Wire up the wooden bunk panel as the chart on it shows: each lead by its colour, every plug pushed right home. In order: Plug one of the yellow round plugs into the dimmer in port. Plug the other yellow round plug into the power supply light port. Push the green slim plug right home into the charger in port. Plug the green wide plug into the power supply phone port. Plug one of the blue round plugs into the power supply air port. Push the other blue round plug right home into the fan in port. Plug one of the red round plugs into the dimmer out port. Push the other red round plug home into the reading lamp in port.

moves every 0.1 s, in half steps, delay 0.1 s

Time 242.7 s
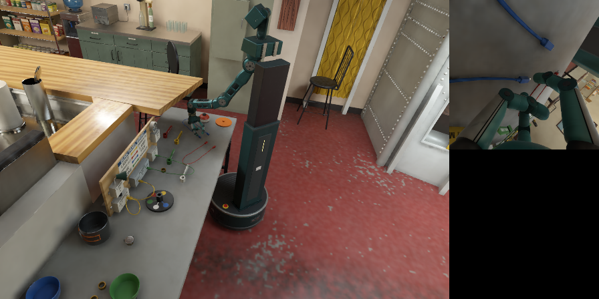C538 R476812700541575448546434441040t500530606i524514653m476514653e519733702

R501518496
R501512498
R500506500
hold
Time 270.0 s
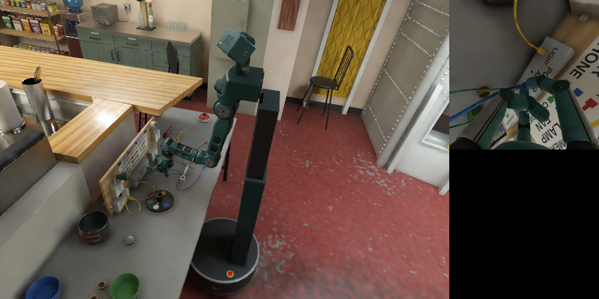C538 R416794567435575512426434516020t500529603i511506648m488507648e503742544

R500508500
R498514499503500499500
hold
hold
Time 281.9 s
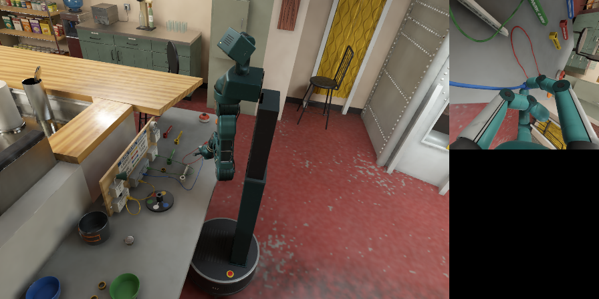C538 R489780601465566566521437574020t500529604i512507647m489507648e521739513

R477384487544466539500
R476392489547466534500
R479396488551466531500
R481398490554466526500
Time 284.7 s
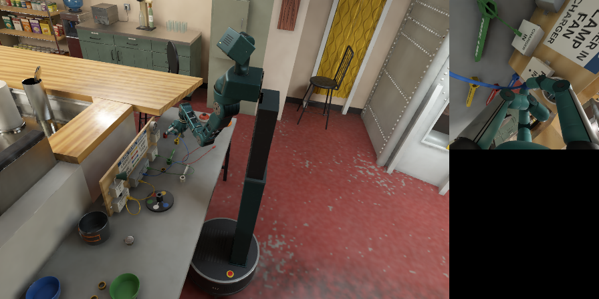C538 R429769633433573512428432514020t500528604i512507647m489507648e492732576

hold
hold
R500498500
hold
hold
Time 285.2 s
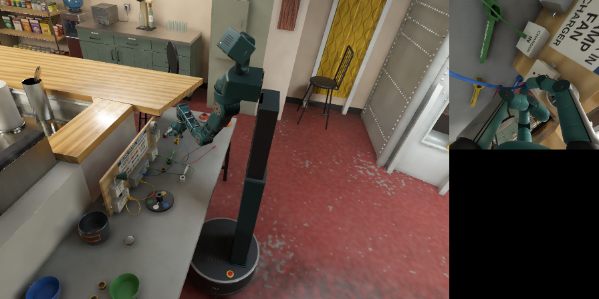C538 R429771633436576513426434515020t500529604i512507647m489507648e490731576

hold
R490522501502502501500
R479544503505502503500
R473550501505502503500
R470540502505502503500
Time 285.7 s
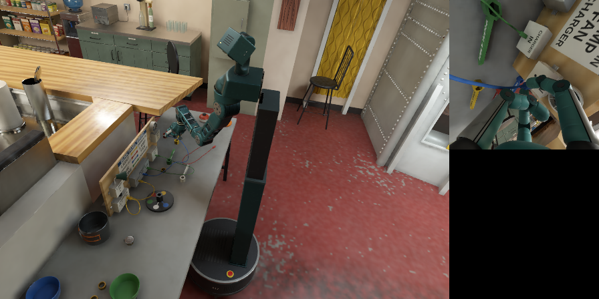C538 R427775634435575515427433514020t500528604i512507647m489507648e490731575

R471526505
R475512505
R481502504
R486500503
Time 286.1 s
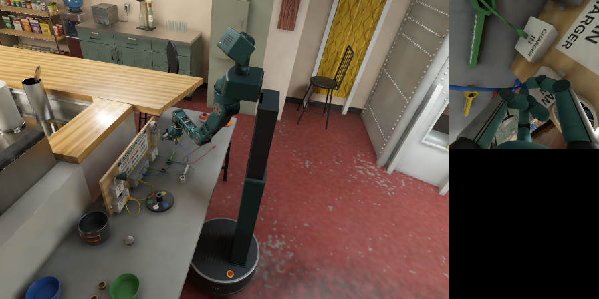C538 R421781635434573517428432513020t500529604i512507647m489507648e487730576

R486500503
R485500505
R483498503
R482498502
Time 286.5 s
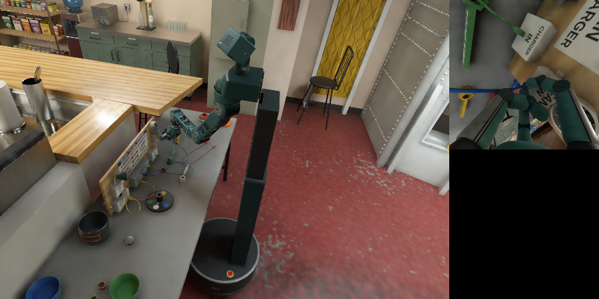C538 R418782635434574517428432514020t500528604i511507647m489507648e485728577

R478496505
R477496506
R475496505
R474498507
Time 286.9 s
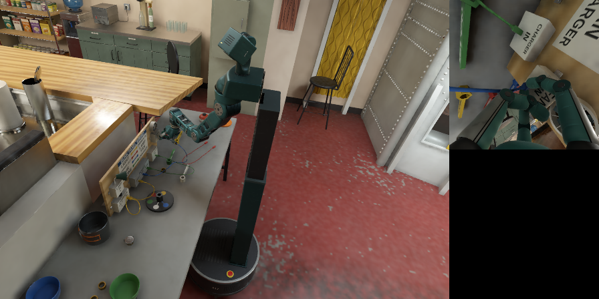C538 R417781635435574517427433514020t500528604i512507647m489506647e484727578

R474500507
R473502504t500501501
Rt500501502
R476500503t500501502
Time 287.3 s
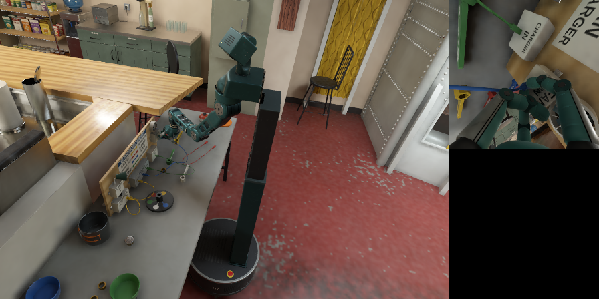C538 R416781636435574517427433514020t500529604i512507647m489506647e483726579

R480500506
hold
R482500505
R486502503
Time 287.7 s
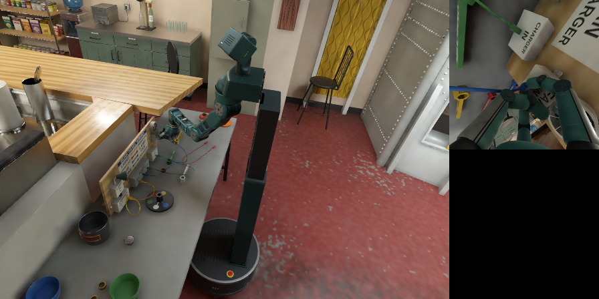C538 R416781636435574517427433514021t500530606i512507647m489506647e483726579

R490502501
R496502499
R496502499
R496502499
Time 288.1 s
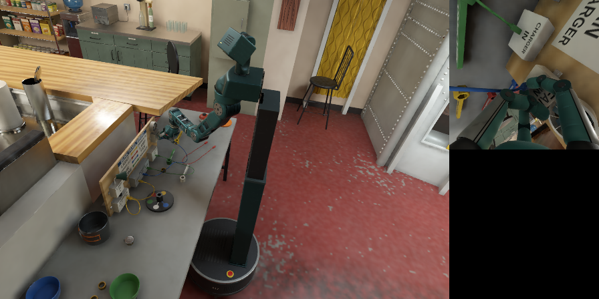C538 R416781636434573517428432514021t500530606i512507647m489506647e483727578

hold
hold
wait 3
Rt500499498i507504499m493504499
hold
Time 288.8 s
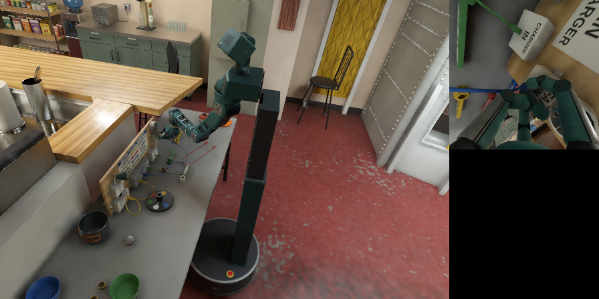C538 R416781636434573517428432514021t500530606i512507647m489506647e484727578

Ri507504499m493504499
Ri508504499m493504498
Rt500500501i509505503m490506503
Ri504502504m494503504
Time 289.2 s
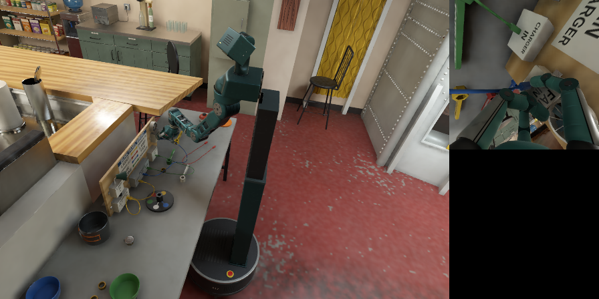C538 R415781636434573517428432513030t500529604i518510646m483510646e483727578

Rt500501502i499500503m500500503
Ri498499503m502499503
Ri500500503m501500503
hold
